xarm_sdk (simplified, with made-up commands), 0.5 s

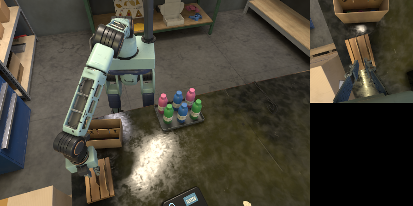R 659 -126 938, 0 1 -100, -23 97 0, 22. Base. Camera 909 104 1747, -60 5 -80, 6 100 2
arm.set_servo_cartesian([659.3, -126.1, 937.9, 179.7, 0.2, -166.9])
arm.set_gripper_position(133)
base.move(0.0, 0.0, 0.0)

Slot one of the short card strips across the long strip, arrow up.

arm.set_servo_cartesian([659.3, -125.7, 893.9, 179.8, 0.2, -166.9])
base.move(0.1, 0.0, 0.0)
